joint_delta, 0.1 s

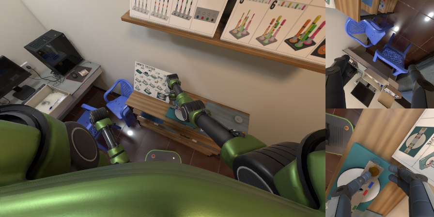R joints -20 41 35 1 -113 1, 588 -37 141, 4 2 -100, 95 32 5, 38, tips 0 -28 145, 12 28 147, -12 27 146. L joints 35 -18 124 -26 -106 -32, 327 462 224, 42 39 -82, -90 5 -44, 126, tips 0 75 145, 12 -74 147, -12 -74 147. Torso joints 825. Base. Camera 96 7 989, 44 4 -90, 8 -100 0

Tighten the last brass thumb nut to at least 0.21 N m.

R463465563289525154499t500500500i500500500m500499500 L500500500500500500500i500500500m500500500 B500500500
